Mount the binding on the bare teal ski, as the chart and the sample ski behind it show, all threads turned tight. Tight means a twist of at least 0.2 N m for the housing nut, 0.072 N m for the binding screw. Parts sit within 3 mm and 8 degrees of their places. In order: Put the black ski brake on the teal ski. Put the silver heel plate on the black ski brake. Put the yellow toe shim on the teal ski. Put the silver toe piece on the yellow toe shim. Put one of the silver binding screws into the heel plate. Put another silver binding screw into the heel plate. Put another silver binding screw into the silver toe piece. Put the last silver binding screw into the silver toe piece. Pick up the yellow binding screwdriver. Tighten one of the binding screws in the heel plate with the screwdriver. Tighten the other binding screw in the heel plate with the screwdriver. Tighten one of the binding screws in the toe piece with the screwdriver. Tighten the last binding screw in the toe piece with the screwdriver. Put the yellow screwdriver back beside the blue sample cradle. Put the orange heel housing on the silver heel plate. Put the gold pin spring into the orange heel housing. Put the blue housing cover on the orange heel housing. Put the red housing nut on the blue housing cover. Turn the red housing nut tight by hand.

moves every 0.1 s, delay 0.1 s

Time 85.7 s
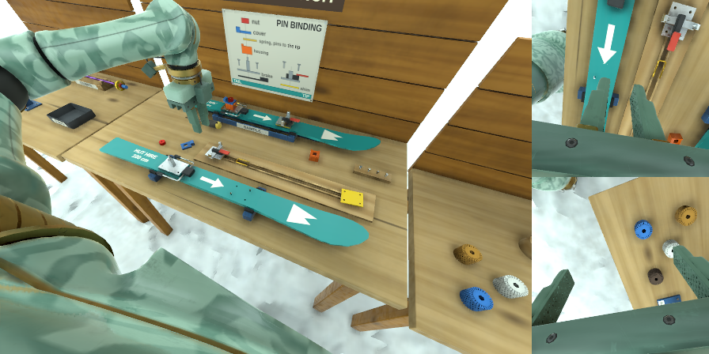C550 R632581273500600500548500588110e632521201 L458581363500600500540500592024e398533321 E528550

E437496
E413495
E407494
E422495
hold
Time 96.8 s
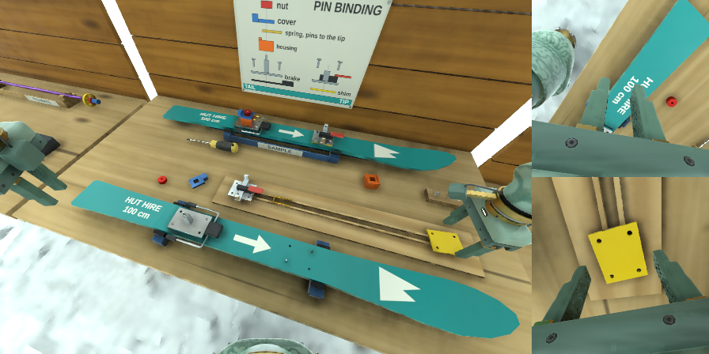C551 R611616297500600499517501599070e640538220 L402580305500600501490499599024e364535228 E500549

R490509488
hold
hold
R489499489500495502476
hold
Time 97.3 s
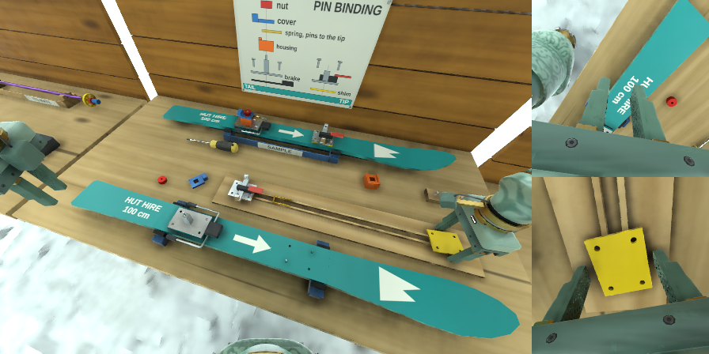C551 R611620297500600500516500599065e640539221 L402580305500600501490499599024e364535228 E500549

hold
R489499489500496501500
hold
hold
hold
R486489488
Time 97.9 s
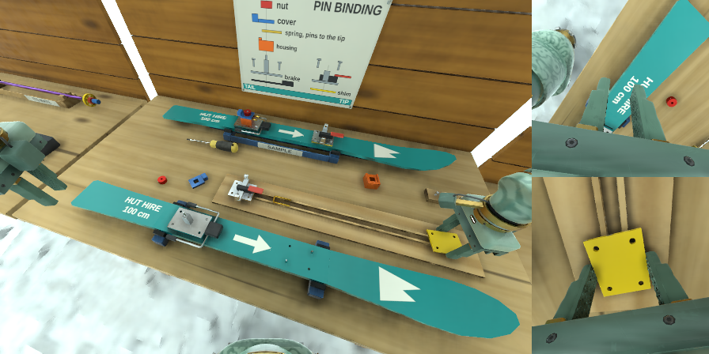C551 R611620297500600500516500599055e640539221 L402580305500600501490499599024e364535228 E500549

R479480488
R460482488
R440487489500496502500
R431489489500496502500
R428489487499496502500e476509581 L508499487501507501500
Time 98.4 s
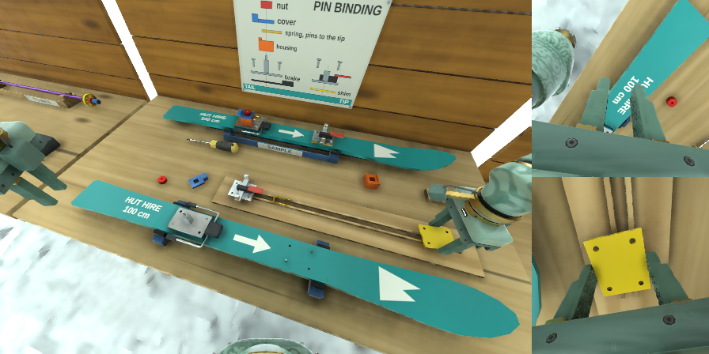C551 R593612298501600500520500598055e639539229 L402580305500600501490499599024e364535228 E500549

R426488485499495502500e471510582
R427487484500494502500e465510580
R428488482500494502500 L508500486
R430488481500495502500
R431488480499495502500
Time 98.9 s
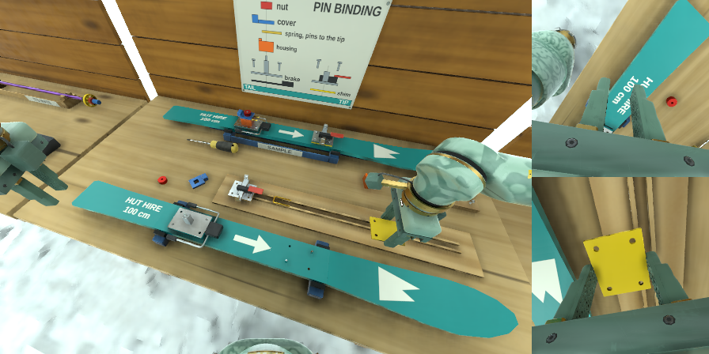C551 R565608300501600500524499597055e627542257 L402580305500600501490499600024e364536228 E500549

R432488480499494502500
R436488480500494502500
R442489481500495501500
R455491480
R468494479500494501500
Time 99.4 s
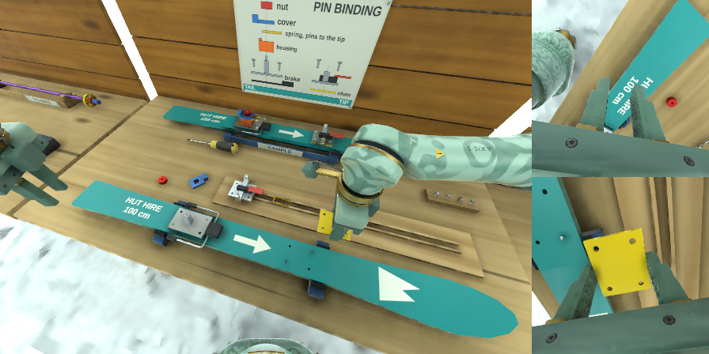C551 R535603301501600500529500596055e605543279 L402580305500600501490499600024e364536228 E500549

R482496478
hold
R494498478
hold
hold
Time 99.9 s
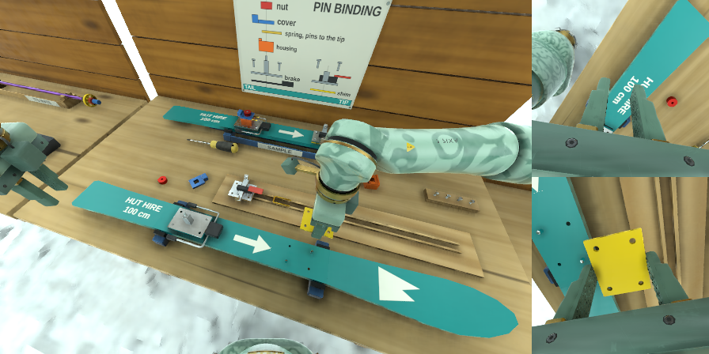C551 R530602302500600500530500595055e602543281 L402580305500600501490499600024e364536228 E500549

hold
hold
R495499477
hold
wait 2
R486501467
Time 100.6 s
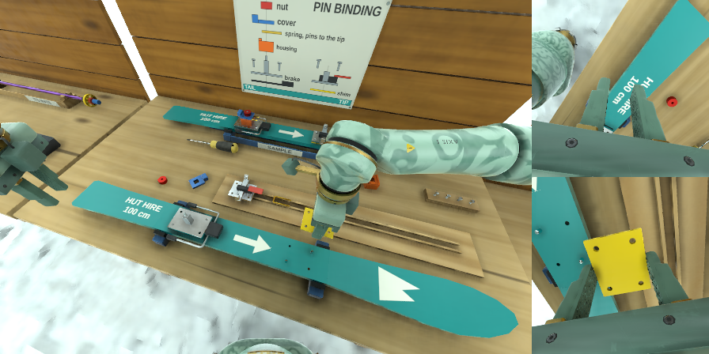C551 R531603301500600500530500595055e603543280 L402580305500600501490499600024e364536228 E500549

R478506456
R474509451500494501500
R475510453
R481510461499496500500
R487509470499497500500
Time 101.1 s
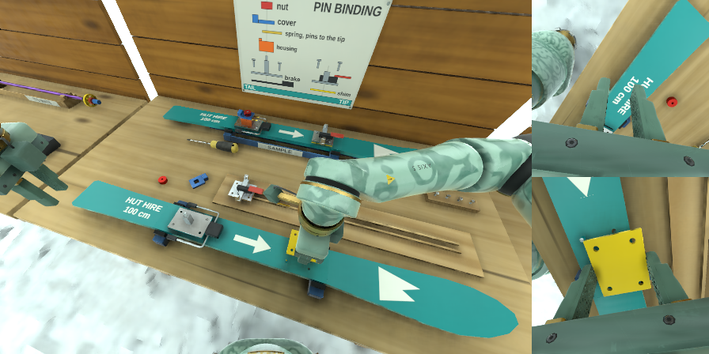C551 R520609287500600500528500596055e593549285 L402580305500600501490499600024e364536228 E500549

R492505478
hold
L508499486
hold
hold
R497500485
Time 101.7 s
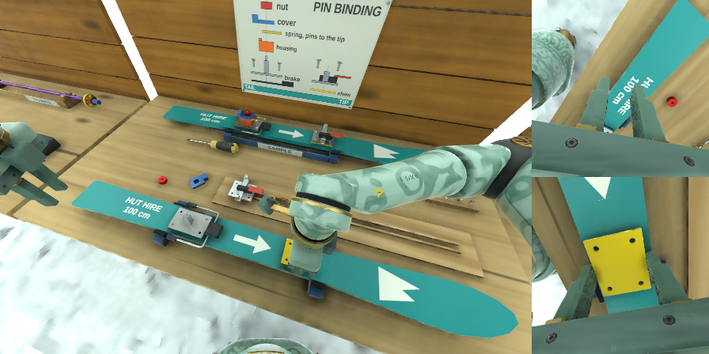C551 R520610286500600500529500596055e591551285 L402580305500600501490499600024e364536228 E500549

R497502486
R497504486
R497504485
R497503485
R497503486
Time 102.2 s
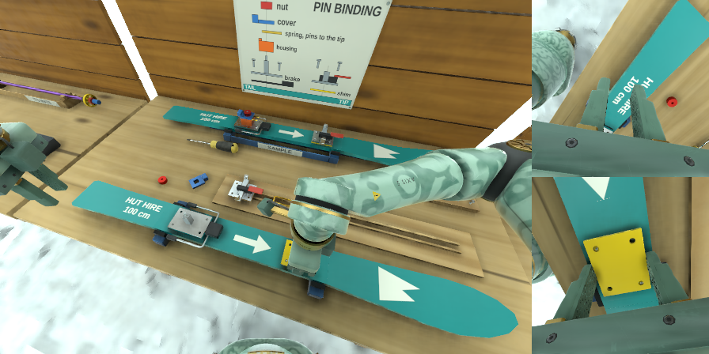C551 R520613286500600500529500596055e591552285 L402580305500600501490499600024e364536228 E500549

R497503486
R497502485
R497502485
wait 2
R497499485
hold
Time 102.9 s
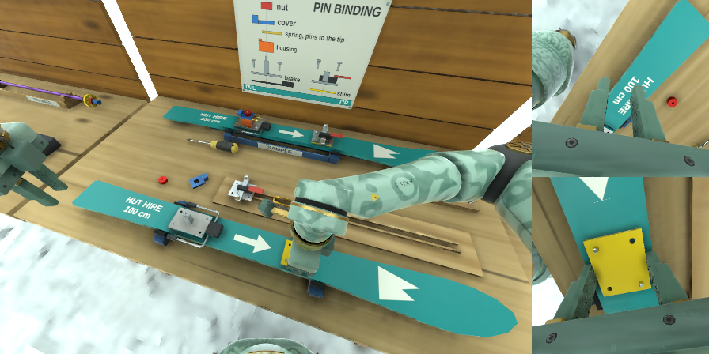C551 R520613286500600500529500596055e591553285 L402580305500600501490499600024e364536228 E500549

hold
hold
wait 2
R497498486
hold
hold
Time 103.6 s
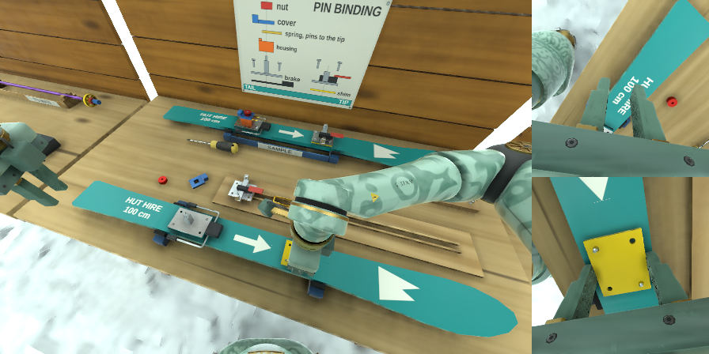C551 R520613286500600500529500596055e591553285 L402580305500600501490499600024e364536228 E500549

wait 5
R497498485500497500510
R497498485500497500509
hold
hold
hold
hold
R493488490
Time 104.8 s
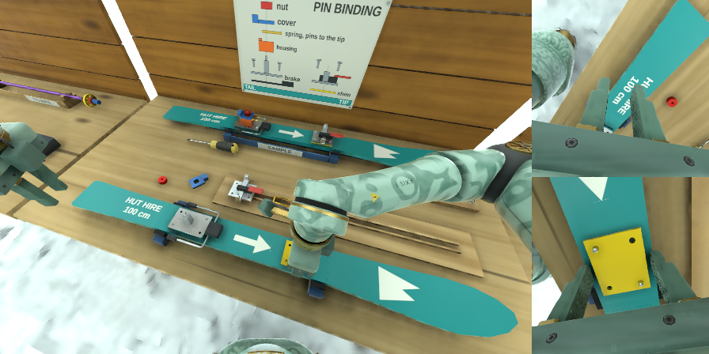C551 R520613286500600500529500596064e591553285 L402580305500600501490499600024e364536228 E500549

R487480497500496500500
R475484511500495501500
R465493523499495501530
R460497528
R458497528500494501500
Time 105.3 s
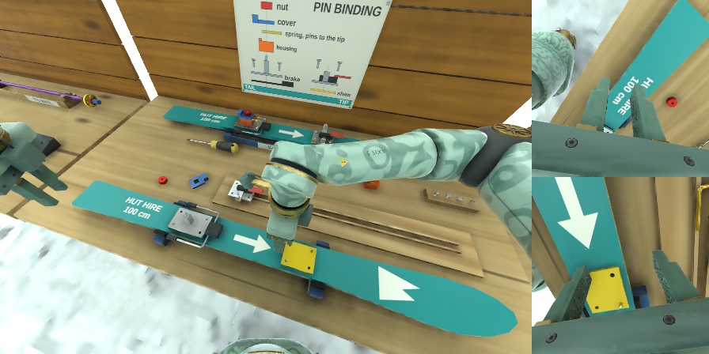C551 R507608303500600499528501596094e579547289 L402580305500600501490499600024e364536227 E500549

R457496525
R455496520501493502500
R453496514501492502500
R452496506500490502500
R458498491
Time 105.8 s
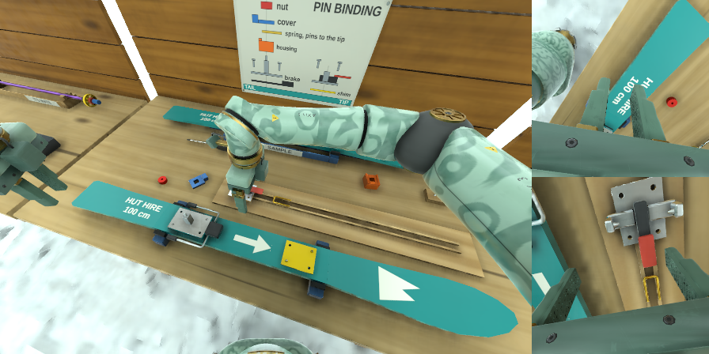C551 R487607329500600498528501596094e555543292 L402580305500600501490499600024e364536228 E500549

R466499475501489502500
R474498463
hold
hold
hold
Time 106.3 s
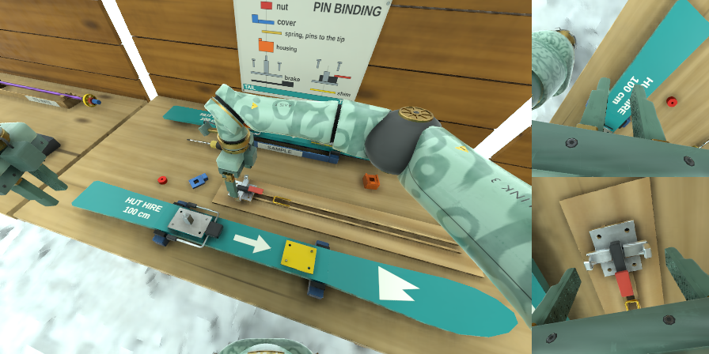C551 R484608336500600500529500596094e550543291 L402580305500600501490499600024e364536228 E500549

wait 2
R476496446
R476497446
hold
L508499486
hold
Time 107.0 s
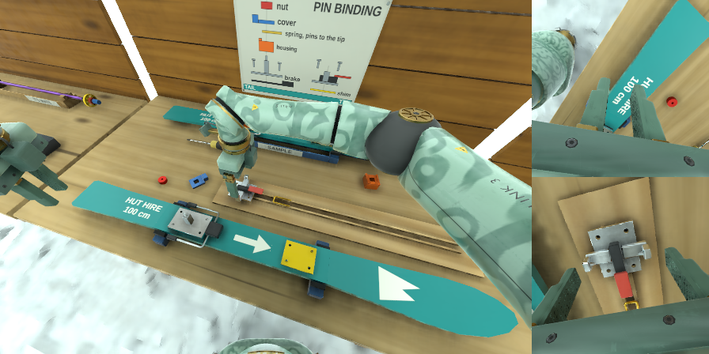C551 R484609336500600500529500596094e550543291 L402580305500600501490499600024e364536228 E500549

hold
R476500445498489503500
R475506443
R475507444
R475505446
R475503447
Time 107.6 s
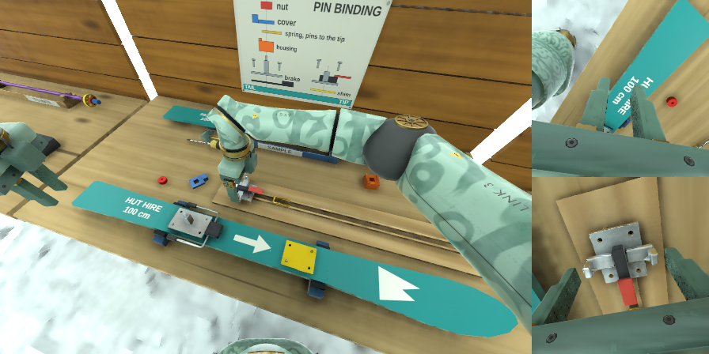C551 R484615335500600500529500596094e550547291 L402580305500600501490499600024e364536227 E500549

R474502447
R474498447
hold
R474492446498488504500
R474492446498488504478
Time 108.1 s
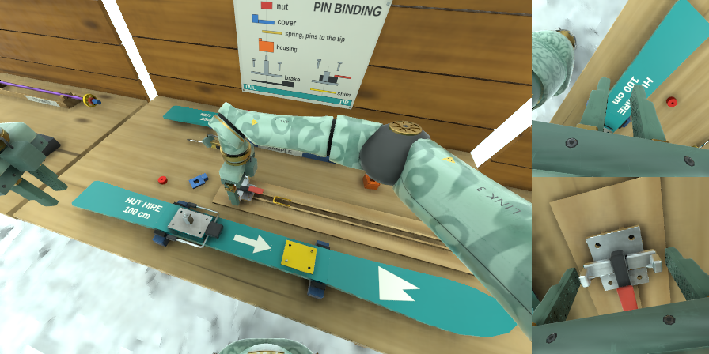C551 R484617335500600500528500596094e549548290 L402580305500600501490499600024e364536227 E500549

hold
hold
hold
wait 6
R480483446499490502500
R488475444e490502498
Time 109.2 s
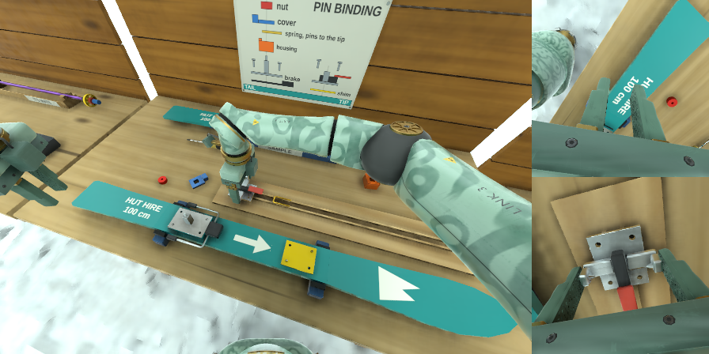C551 R486614334500600500529500596081e551547290 L402580305500600501490499600024e364536227 E500549

R505475438499490502500e511504501
R522479432499491502500
R532480430
R535480429498492501500
R536481431
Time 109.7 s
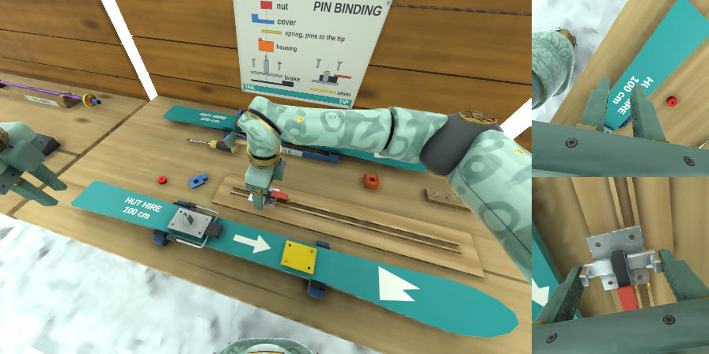C551 R505606321499600501529499596081e576544290 L402580305500600501490499600024e364535227 E500549

R538482434498493499500
R538483437
R535484441e532502487
R525488450499493500500
R514492459
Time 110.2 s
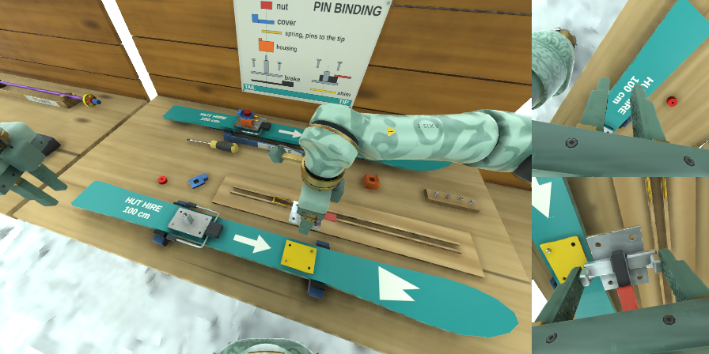C551 R527598303499600501530500596081e599541283 L402580305500600501490499600024e364536228 E500549

R504495468
hold
hold
hold
R495498477
R494499475
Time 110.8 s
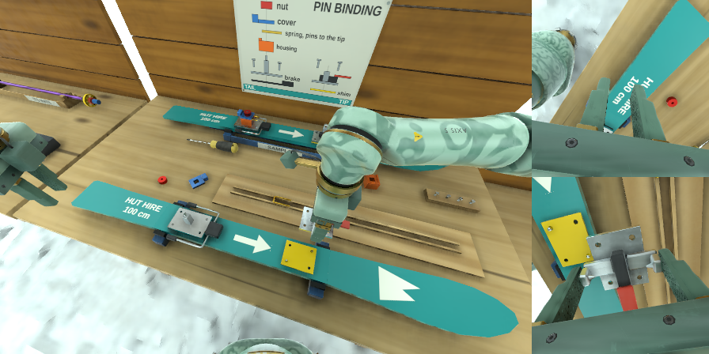C551 R530597301500600500529500596081e602540281 L402580305500600501490499600024e364535227 E500549

R488504467
R481509458500494500500
R477512454500495500500
R477513455499496500500
R482513462
